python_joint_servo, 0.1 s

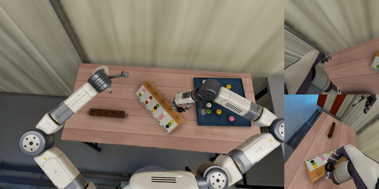R joints 103 76 -91 123 113 -68 -13, 407 -238 210, -15 -2 -99, 48 87 -9, 24, tips 15 26 125, 24 65 126, 6 64 126, -10 42 56, -22 41 51. L joints 109 31 -89 93 -106 83 -117, 615 91 306, 0 0 -100, -100 0 0, 96, tips 15 12 123, 21 -106 124, 4 -106 125, -13 -107 122, -28 -104 102. Torso joints 641. Base. Camera 128 25 1151, 40 -9 -91, -25 -97 -2
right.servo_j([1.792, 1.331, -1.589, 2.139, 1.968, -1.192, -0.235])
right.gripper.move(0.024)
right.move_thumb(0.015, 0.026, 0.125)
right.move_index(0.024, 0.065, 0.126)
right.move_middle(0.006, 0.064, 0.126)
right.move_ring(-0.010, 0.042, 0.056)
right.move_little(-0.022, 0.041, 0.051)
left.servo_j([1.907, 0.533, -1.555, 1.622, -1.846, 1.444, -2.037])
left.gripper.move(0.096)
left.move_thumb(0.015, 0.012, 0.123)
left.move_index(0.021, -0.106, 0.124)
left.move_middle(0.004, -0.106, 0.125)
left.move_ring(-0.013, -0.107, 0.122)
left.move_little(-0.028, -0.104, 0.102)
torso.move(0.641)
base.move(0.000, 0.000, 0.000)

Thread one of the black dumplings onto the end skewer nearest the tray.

right.servo_j([1.762, 1.338, -1.601, 2.148, 1.943, -1.161, -0.245])
right.gripper.move(0.009)
right.move_thumb(0.016, 0.035, 0.122)
right.move_index(0.023, 0.059, 0.124)
right.move_middle(0.006, 0.059, 0.124)
right.move_little(-0.021, 0.040, 0.052)
